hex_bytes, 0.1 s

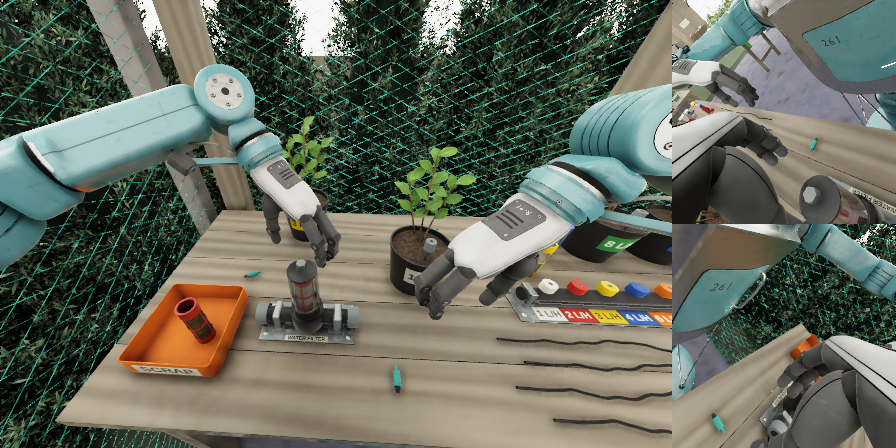R 157 248 162, 0 100 0, -98 0 -18, 58, tips 15 10 125, 21 83 126, 4 83 126. L -60 251 264, 0 100 1, -85 0 52, 81, tips 16 1 124, 21 -95 126, 4 -94 125. Base. Camera 482, 0 61 79, 100 0 0

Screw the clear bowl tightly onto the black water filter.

8008008008008008006498008008008008008008008008008017FF77780080080029F800800800800800800800800800800800800
